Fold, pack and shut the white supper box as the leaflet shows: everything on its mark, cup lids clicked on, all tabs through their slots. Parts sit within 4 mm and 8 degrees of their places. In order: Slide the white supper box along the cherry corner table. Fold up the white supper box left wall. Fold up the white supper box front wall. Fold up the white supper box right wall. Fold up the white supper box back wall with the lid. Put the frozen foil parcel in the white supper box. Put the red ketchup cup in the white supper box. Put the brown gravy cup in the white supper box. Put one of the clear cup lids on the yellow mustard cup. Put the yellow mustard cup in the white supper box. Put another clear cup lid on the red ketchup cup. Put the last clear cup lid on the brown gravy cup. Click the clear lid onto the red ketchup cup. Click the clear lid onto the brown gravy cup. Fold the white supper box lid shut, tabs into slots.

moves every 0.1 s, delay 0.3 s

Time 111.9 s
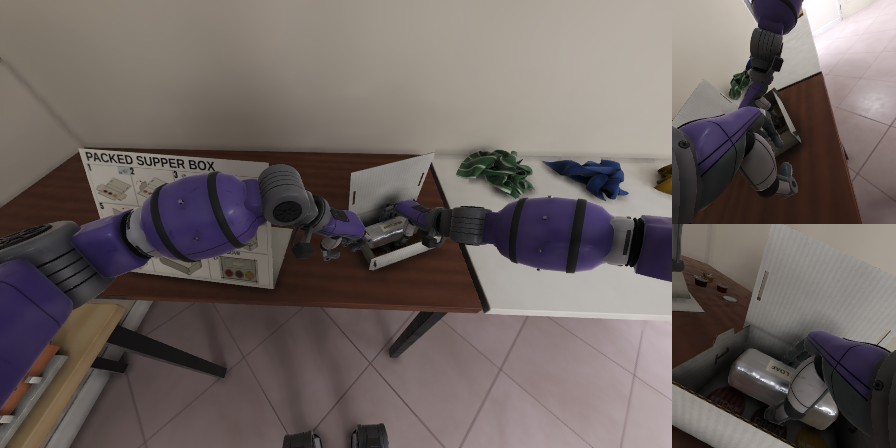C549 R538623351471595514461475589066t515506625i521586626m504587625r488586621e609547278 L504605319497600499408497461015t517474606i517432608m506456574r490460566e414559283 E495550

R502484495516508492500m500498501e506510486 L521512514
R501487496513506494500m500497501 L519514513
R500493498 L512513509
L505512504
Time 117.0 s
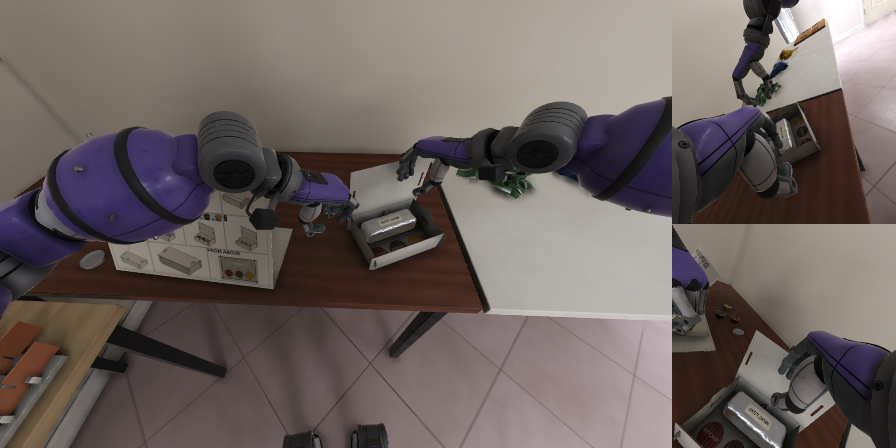C549 R540573346475596509442478579030t515525624i521569625m504569625r488570621e617524270 L493577319508600506414510449015t517474606i517432608m506456574r490460566e399547276 E495550

R500494499 L466461498503492493500
L471466498503494495500
R500500500 L478475498503495496500
L488485499
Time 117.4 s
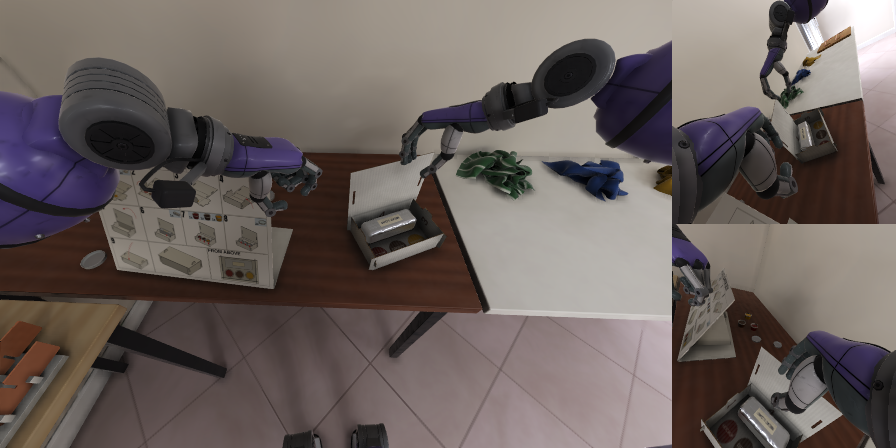C549 R539564345474597495433486573030t515525624i521569625m504569625r488570621e615522273 L479560318517598514423522440015t517474606i517432608m506456574r490460566e387540263 E495550

L495495500
hold
hold
hold
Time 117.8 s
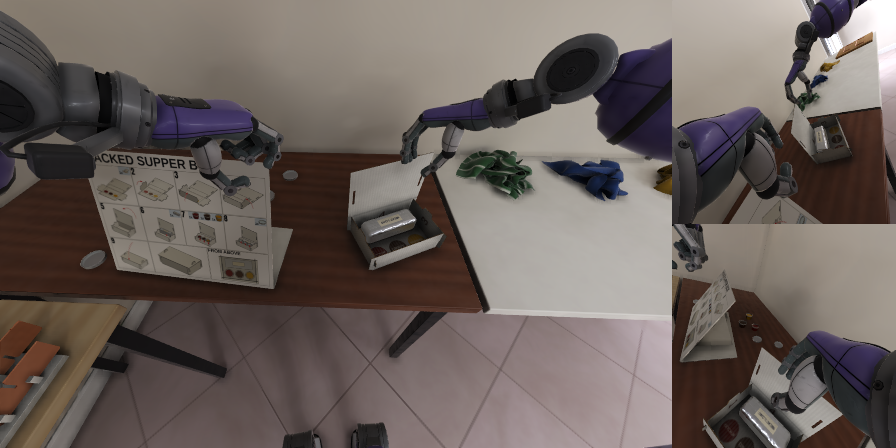C549 R539564345474597495433486573030t515525624i521569625m504569625r488570621e615522273 L471550318521596519428528437015t517474606i517432608m506456574r490460566e383537258 E495550

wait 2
B503502503
B508507508
B514513515
B520519522
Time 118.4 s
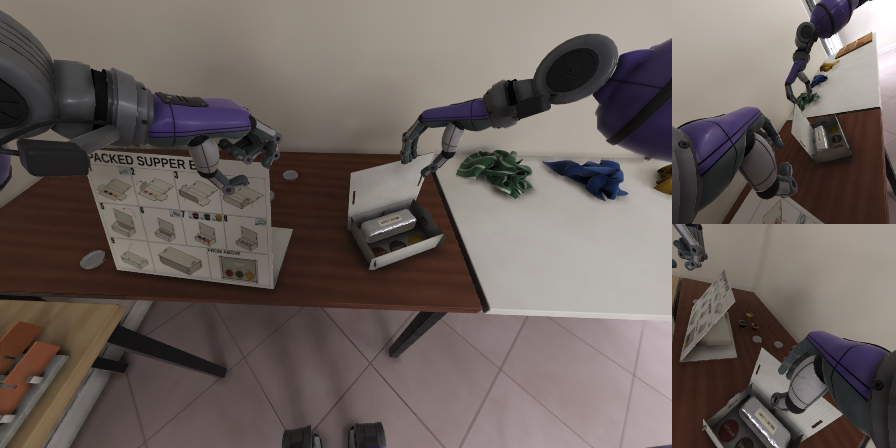C549 R539564345474597495433486573030t515525624i521569625m504569625r488570621e615522274 L471551318520596518428527437015t517474606i517432608m506456574r490460566e383537258 E495550

B526524528
L499500501 B531529533
B534532536
B538535541
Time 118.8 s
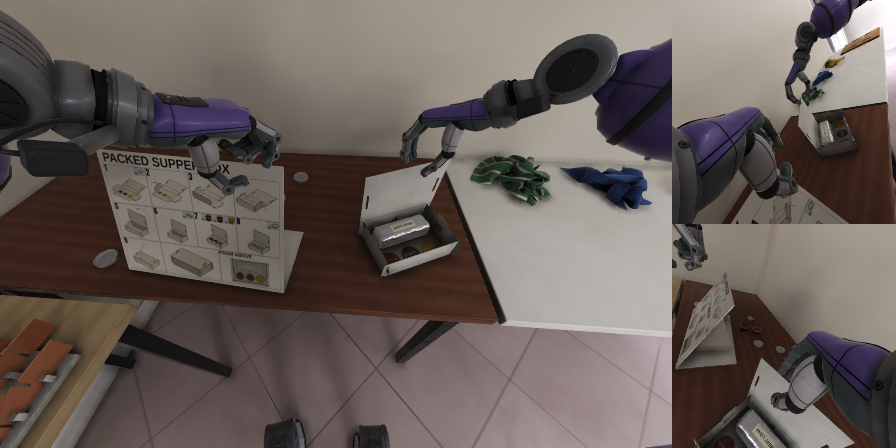C549 R539564345474596495433486573030t515525624i521569625m504569625r488570621e612522277 L471550318520596518428527436015t517474606i517432608m506456574r490460566e381537258 E495550

B538536542
B538537542
B538537542
B537535541
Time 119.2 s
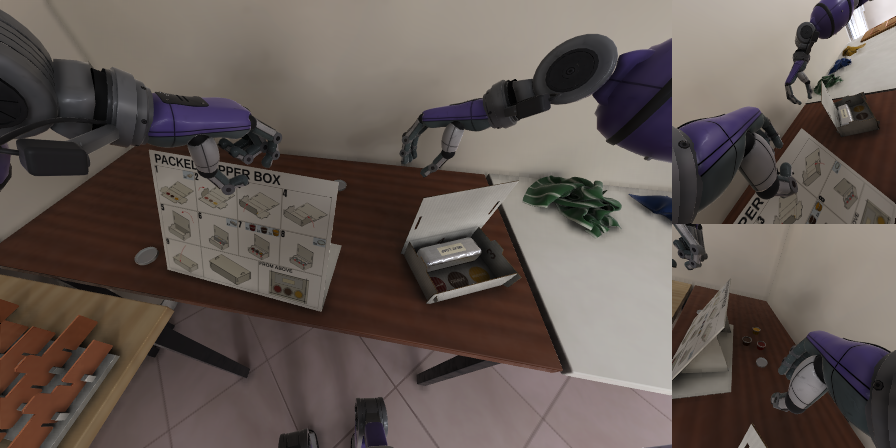C549 R539564345474597495433486573030t515525624i521569625m504569625r488570621e612522277 L471550318520596518428527436015t517474606i517432608m506456574r490460566e381537257 E495550

B534532537
B530528532
B525523527
B520518521
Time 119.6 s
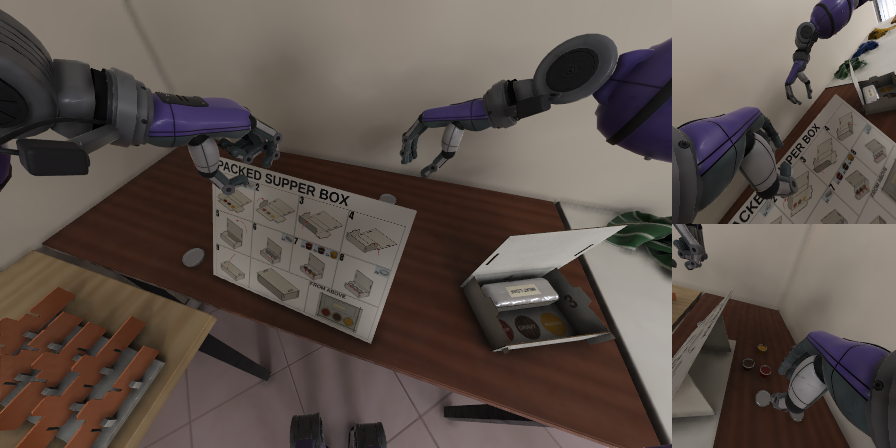C550 R539564345474597495433486573030t515525624i521569625m504569625r488570621e613522276 L471551318520596518428527436015t517474606i517432608m506456574r490460566e381537257 E495550

B513512515
B507507508
hold
hold
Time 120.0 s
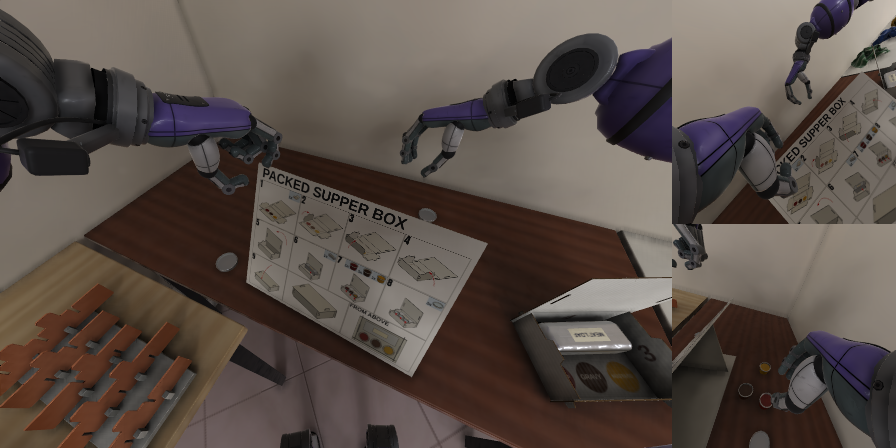C550 R539564345475597495433486573030t515525624i521569625m504569625r488570621e615522274 L471551318521596518428527437015t517474606i517432608m506456574r490460566e383537257 E495550

hold
hold
hold
hold
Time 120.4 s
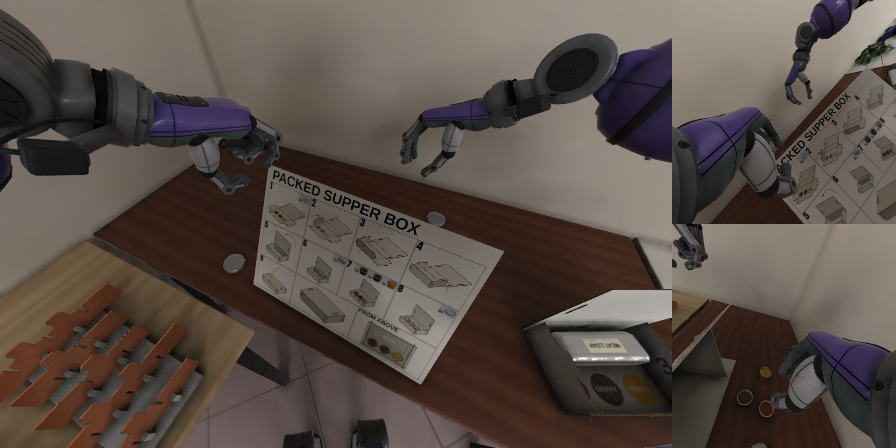C549 R539564345474597495433486573030t515525624i521569625m504569625r488570621e615522273 L471550318520596518428527437015t517474606i517432608m506456574r490460566e383537258 E495550

hold
Ri500501500
Rt500496501i499506501m500496498r500499500
Rt500485502i498517502m500484487r500489495
Rt500473501i496527501m501475467r501474476
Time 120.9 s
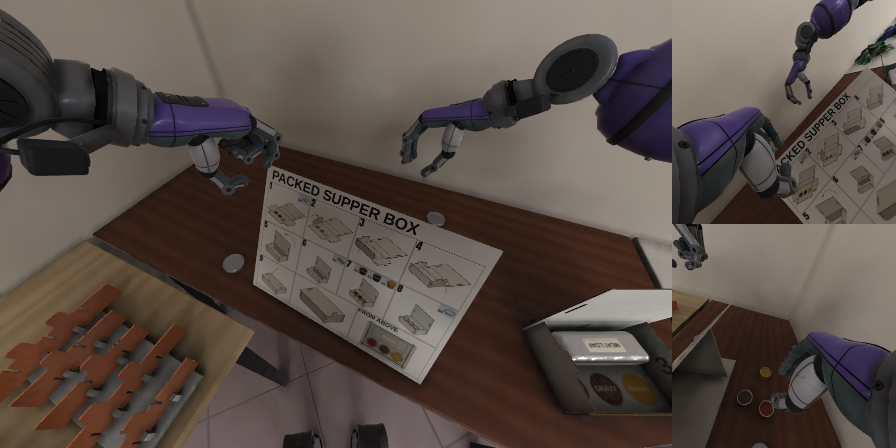C549 R539564345474597495433486573030t515525624i521569625m504569625r488570621e615522273 L471550318520596518428527437015t517474606i517432608m506456574r490460566e383537258 E495550

Rt500470498i495526498m502481462r502472455
Rt500478497i496519496m501492470r501483457
Rm501501485r500498473
Rm500498493r501502488
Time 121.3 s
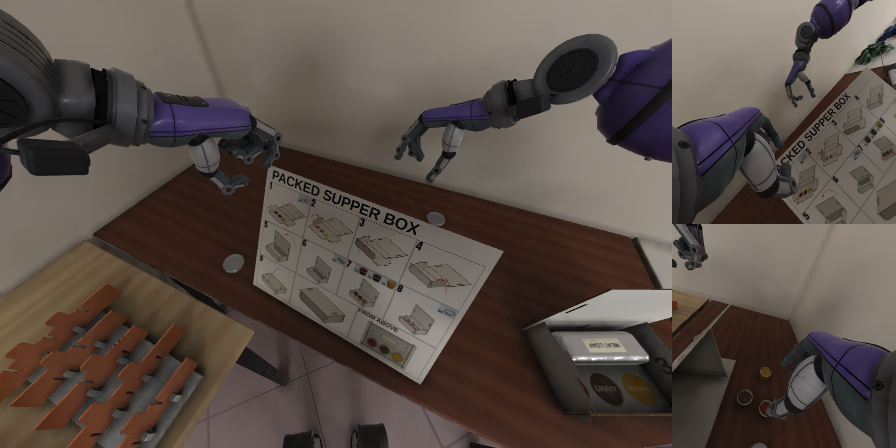C549 R539564345474597495433486573056t515500626i517596627m505545593r489543596e615522273 L471550318520596518428527437015t517474606i517432608m506456574r490460566e383537258 E495550

Rm500499494r501501495
hold
hold
hold
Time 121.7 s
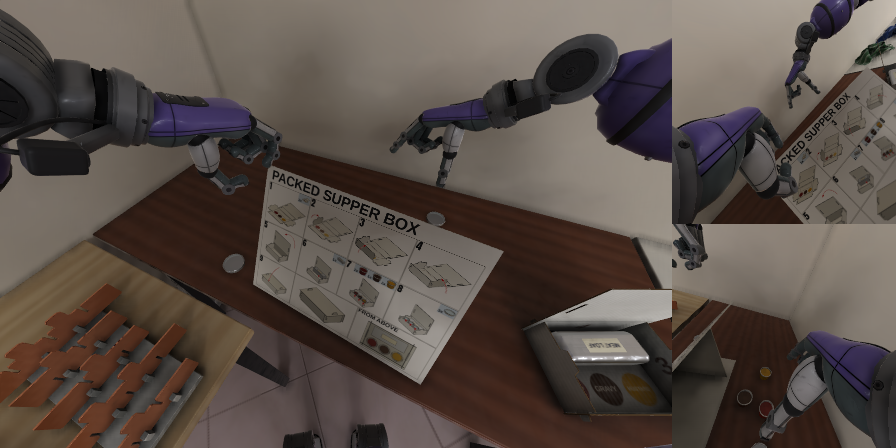C549 R539564345474597495433486573071t515488623i515606624m506543577r490541567e615522273 L471550318520596518428527437015t517474606i517432608m506456574r490460566e383537258 E495550

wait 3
R497512505499499500500t500503501i500491502
R494526510499498499500t500508501i500485502
R492539515498497499500t500511501i500485501
R490547518498496499500t500512500i500495500
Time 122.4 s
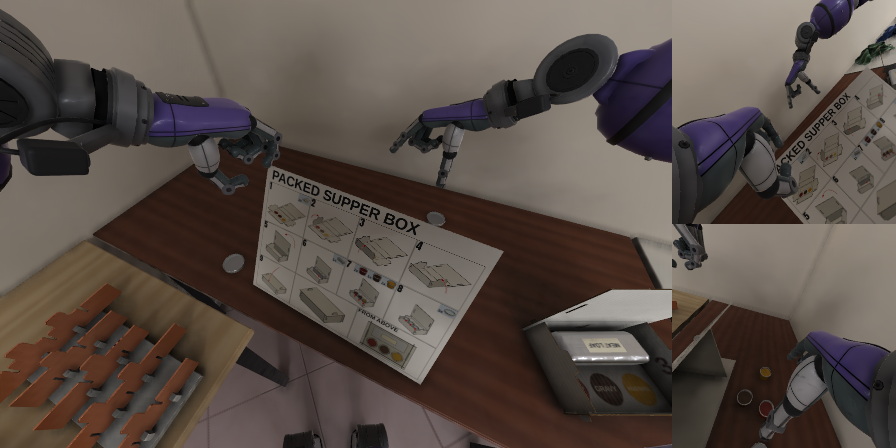C549 R538566346474596495433486573070t515489623i515603624m506543574r490541567e614522274 L471550318520596518428527437015t517474606i517432608m506456574r490460566e383537258 E495550

R489551520498496499500t500505500e480517525
R490550519498496498500t500505500i500493500m500500499r500500499e478518524
R490551519499497498500i500497500m500501500e476523523
R490549518499497499500t500505500i500497500m501500500e476526520
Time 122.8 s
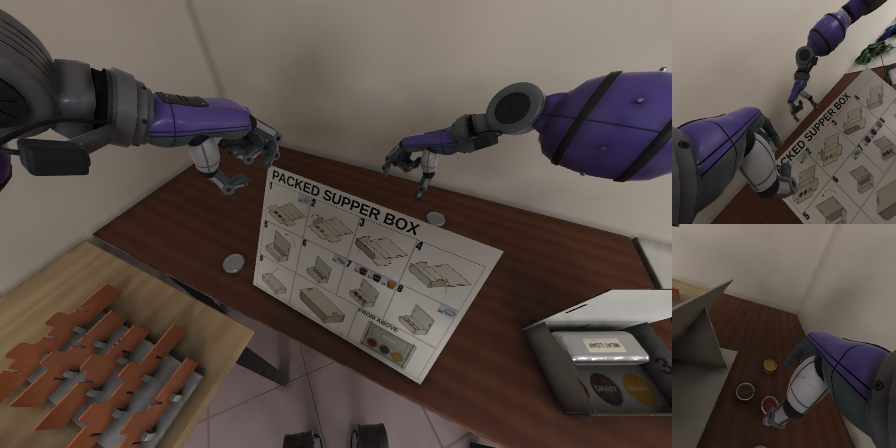C549 R534585353476597490429490569051t515502624i515591625m506543574r490541567e607529284 L471550318520596518428527436015t517474606i517432608m506456574r490460566e383537258 E495550

R492540515499496499500t500502500i500502500m500500501e476523518
R494529511499496498500
R497515506
R499506502500499499500
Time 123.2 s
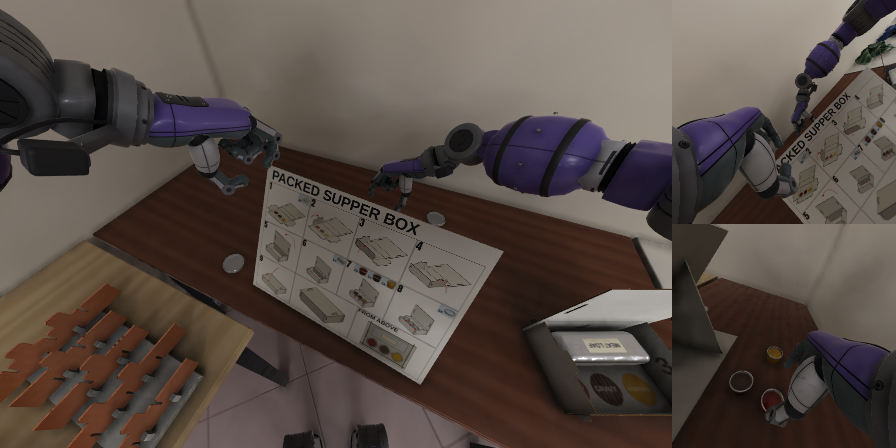C549 R530605360479597485424493565045t515506624i515587625m506544574r490541566e596539293 L471550317520596518428527436015t517474606i517432608m506456574r490460566e383537258 E495550

hold
hold
hold
hold
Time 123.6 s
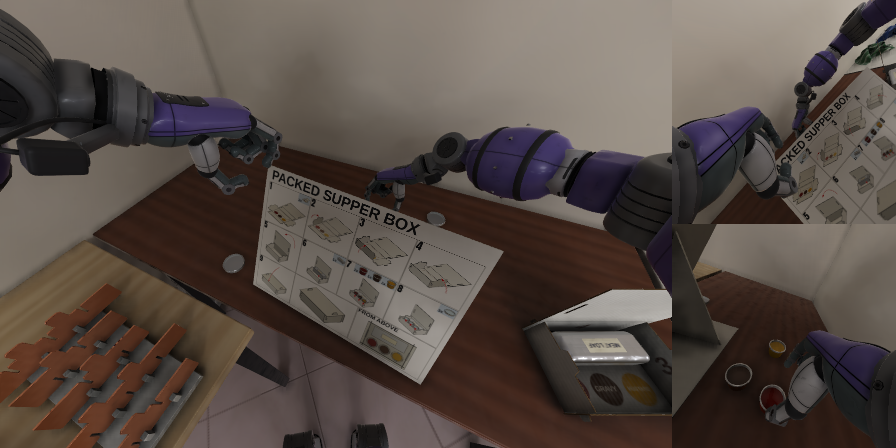C549 R529610362481597485423495563045t515506624i515588625m506544574r490541566e593541295 L471550318520596518428527437015t517474606i517432608m506456574r490460566e383537258 E495550

hold
R501500499
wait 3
R500508500t500503500i500497500m500500499
R501516499t500507500i500493500m500500497r500500498
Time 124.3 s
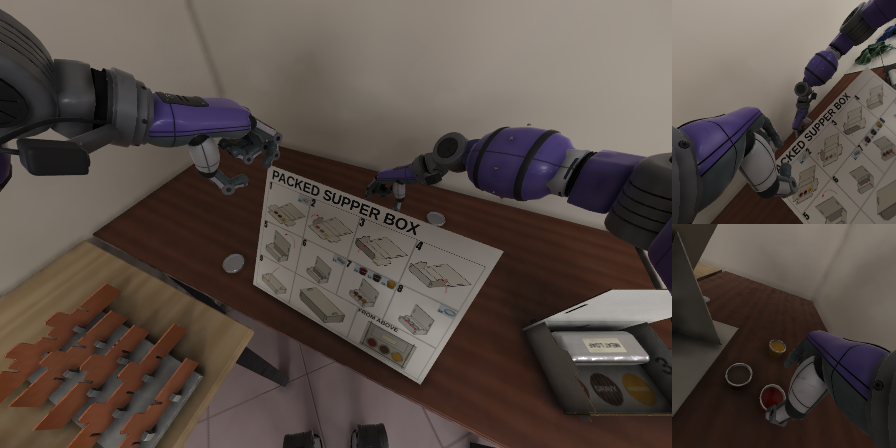C549 R530610362481597485423495563045t515506624i515588625m506544574r490541566e593541295 L471550318520596518428527437015t517474606i517432608m506456574r490460566e383537258 E495550

R501522499t500501500i499500500m501500500r500500501
R500525499t500498500i500503500m500500501
R500522499i500504500
R500515500
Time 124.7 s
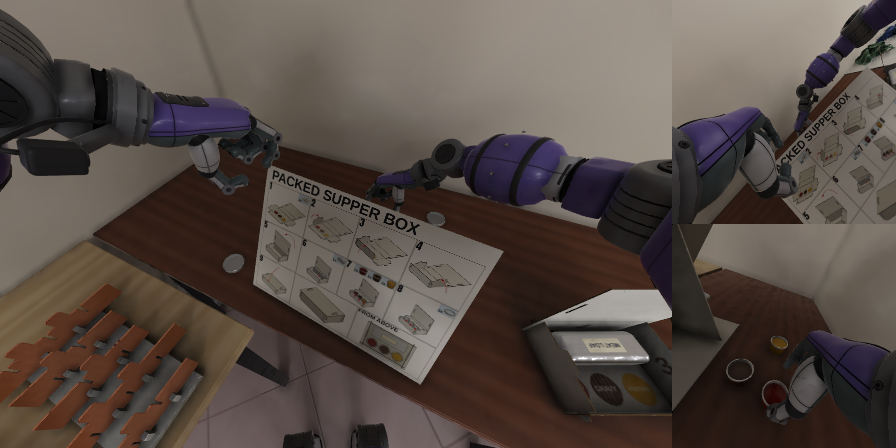C549 R530615362481597485423495563039t515510624i515584626m506544573r490541565e592545295 L471550318520596518428527437015t517474606i517432608m506456574r490460566e383537258 E495550

R500508500
hold
hold
hold
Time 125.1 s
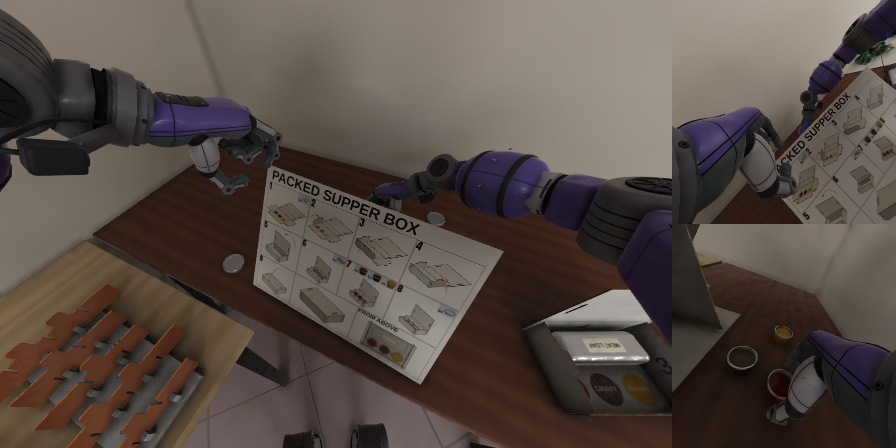C549 R530623361481597484423495563044t515506624i515587626m506544574r490541567e590549295 L471550318520596518428527437015t517474606i517432608m506456574r490460566e383537258 E495550

hold
Rt500505500i500495500
Rt500511500i500489500
Rt500512500i500489500
Rt500510500i500490500
Rt500502500i500496500r500500499
Rt501506499i501492499m500500498r500500497
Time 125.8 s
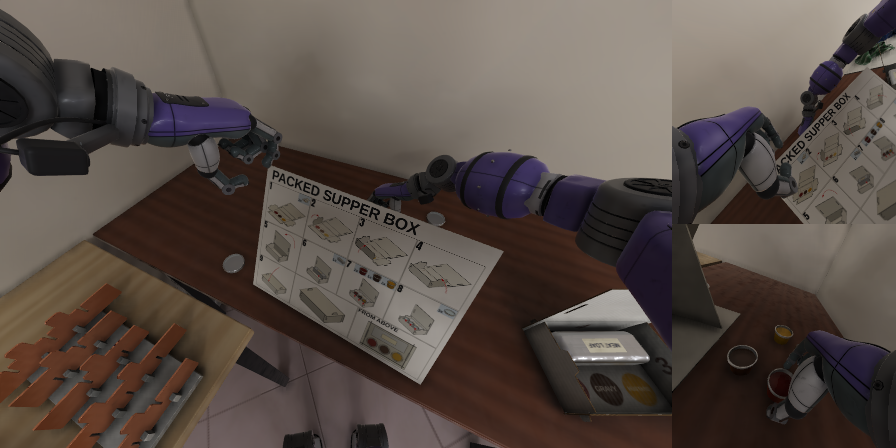C549 R530623361481597485423495563033t515513625i515580626m506544574r490541567e590549295 L471550318520596518428527437015t517474606i517432608m506456574r490460566e383537258 E495550

Rt502511498i502487498m500500497
Rt501512498m500500497r500500497
R500494500t500515497i501485497m500500497r500500497
R500483500i501484497m500500497
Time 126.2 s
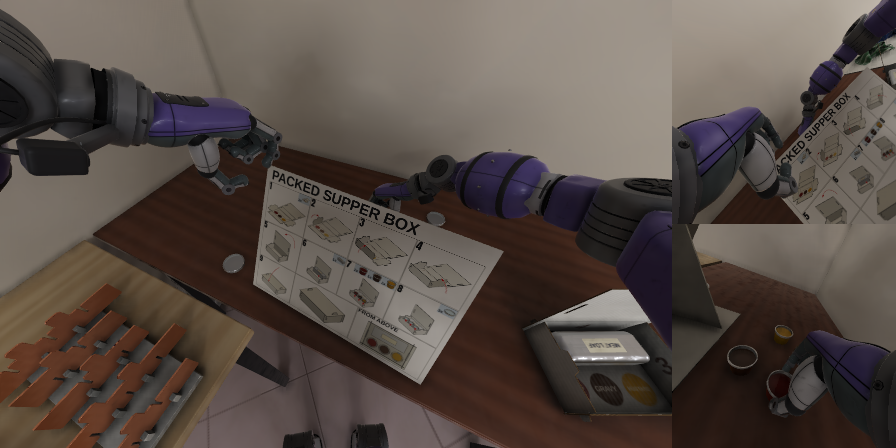C549 R530623361481597485423495563027t515518624i515575626m506544573r490541565e590549295 L471550318520596518428527437015t517474606i517432608m506456574r490460566e383537258 E495550

R509478493t501514498m500500497r500500497e515483494
R524481481m500500497r500500497e528482483
R535484471e537485472
R538486466i502485497m500500497r500501497e538487467
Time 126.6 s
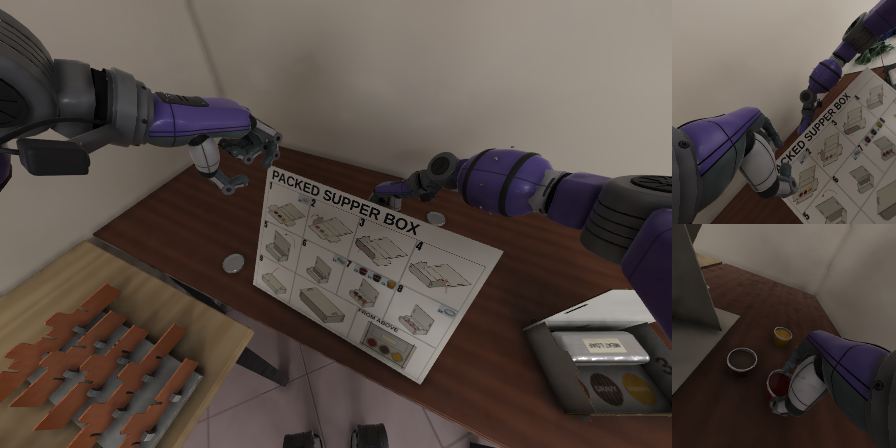C549 R530618361481597485423495563025t514519624i515574625m506544569r490541561e593545294 L471550318520596518428527437015t517474606i517432608m506456574r490460566e383537258 E495550

R537486464e535487464
R536486462t501513497i501487497m500500497e532488461
R534485461t501513498m500501498r499501499e529488458
R533485459e526488455
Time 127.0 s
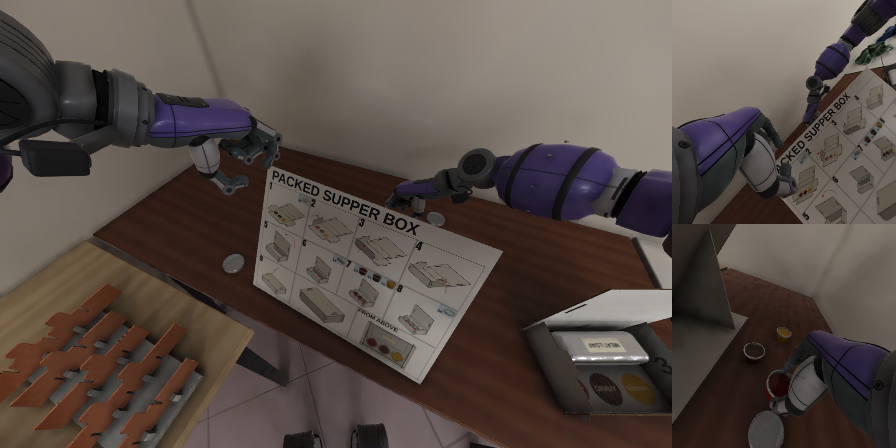C549 R545611349481597485423495564025t515519624i515574625m506544566r490541558e610539280 L471550318520596518428527437015t517474606i517432608m506456574r490460566e383537258 E495550

R531485458t502515497i502486497m500501499r499501499
R529485457499500501500
R527485456
R525484454499500500500
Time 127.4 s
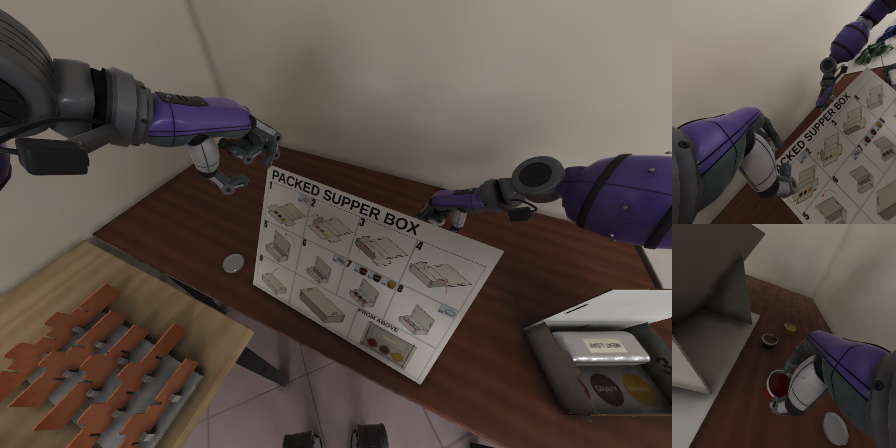C549 R560605332481597486423494564026t515518624i515573625m506545563r490542556e621534261 L471550318521596518428527437015t517474606i517432608m506456574r490460566e383537258 E495550

R523483453
R520484453e504490446
R519485452
R517486451
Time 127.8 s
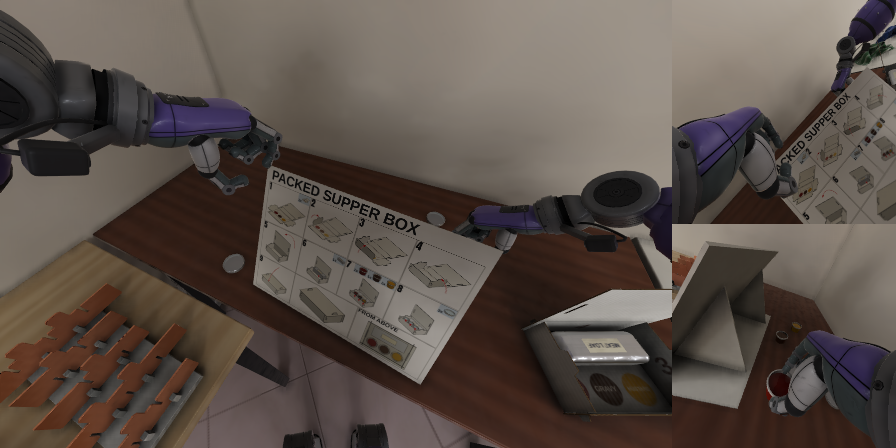C549 R571598312481597486424494564026t515519624i515573625m506545563r489543556e627528238 L471551318521596518428527437015t517474606i517432608m506456574r490460566e383537258 E495550

R516487450499500500500
R515489450
R517493449499500501500
R520499450
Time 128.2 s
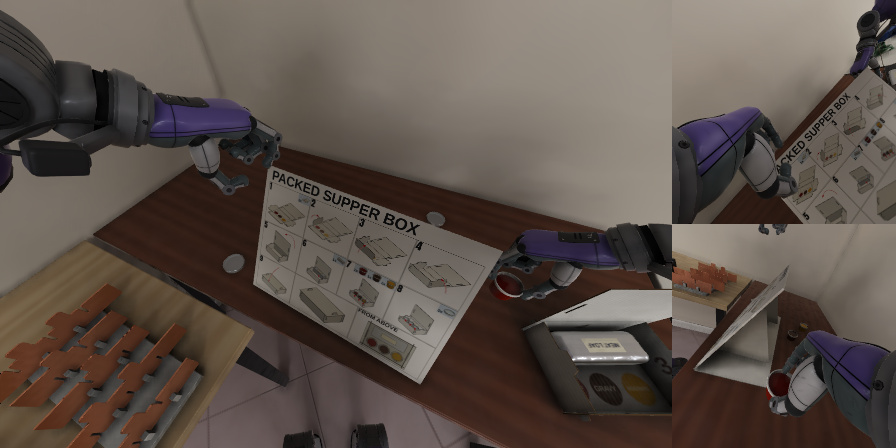C549 R579592291481597486424494564026t515519624i515573625m506545563r489543556e625524214 L471551318520596518428527437015t517474606i517432608m506456574r490460566e383537258 E495550

R527506457499500500500e480499462
R535514466e486505475
R543520476499500500500
R545523487
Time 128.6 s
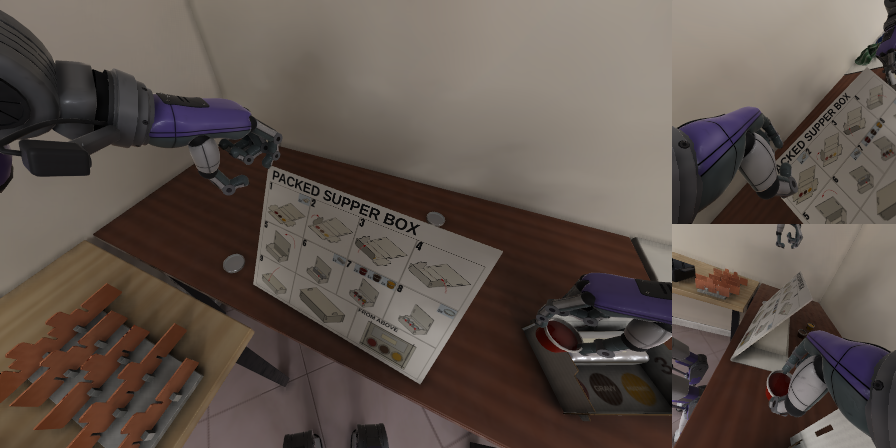C549 R587589270480597486424494565026t515519624i515573625m506545563r489543556e616521193 L471551318520596518428527437015t517474606i517432608m506456574r490460566e383537258 E495550

R541521495
R534517498
R521510500
R509505500
